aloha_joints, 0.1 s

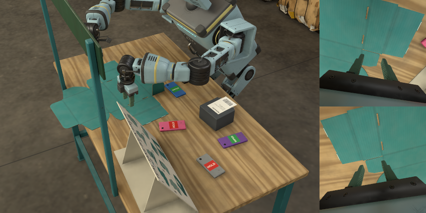R joints 135 27 -104 72 -73 81 -139, 628 -170 81, 0 10 -99, -2 99 10, 50. L joints 128 28 -91 73 98 -88 45, 625 170 80, -1 -10 -99, -1 99 -10, 50. Torso joints 316. Base. Camera 1189 1409 1172, -39 -66 -64, -85 53 -3
[2.228, 0.496, -1.592, 1.268, 1.710, -1.541, 0.786, 0.45, 2.359, 0.476, -1.821, 1.257, -1.271, 1.416, -2.419, 0.45, 0.316, 0.000, 0.000, 0.000]

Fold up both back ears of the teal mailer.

[2.175, 0.448, -1.621, 1.141, 1.664, -1.493, 0.703, 0.45, 2.286, 0.419, -1.836, 1.115, -1.309, 1.389, -2.503, 0.45, 0.316, 0.000, 0.000, 0.000]
